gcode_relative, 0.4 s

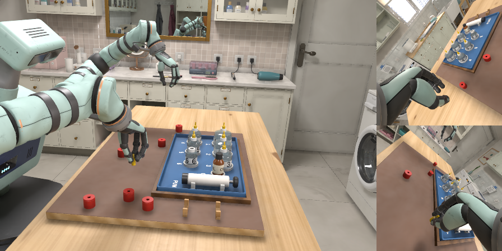R 507 -48 96, 1 2 -100, 46 89 2, 2, tips 12 31 104, 18 47 106, 3 44 104. L 481 400 187, 0 0 -100, -97 24 1, 17, tips 12 -25 104, 18 -55 106, 3 -54 105. Base. Camera 751 -708 425, -16 93 -33, 98 18 4

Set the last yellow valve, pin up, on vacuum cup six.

T1 G91 G1 X60.7 Y67.4 Z11.5 A0.4 B-0.4 C-5.3 S0.0
T2 G91 G1 X0.3 Y0.2 Z-0.2 A0.0 B0.0 C0.0 S16.6
